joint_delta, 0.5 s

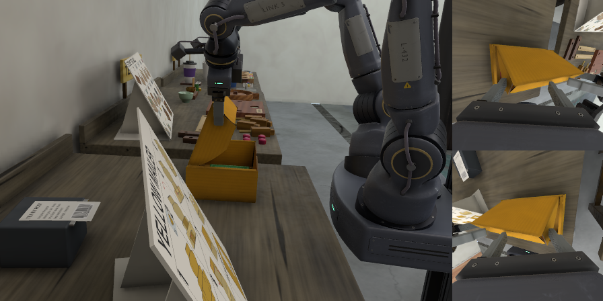R joints -27 28 -20 83 20 74 -4, 481 -63 215, -7 49 -87, 11 -86 -50, 89. L joints -13 17 -3 95 11 63 13, 459 99 216, 7 -49 -87, 13 -86 50, 89. Torso joints 417. Base. Camera 284 1014 394, 16 -94 -29, -98 -18 5

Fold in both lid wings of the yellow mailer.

R559457523630573440395499 L561455514635610415373499 B500500500
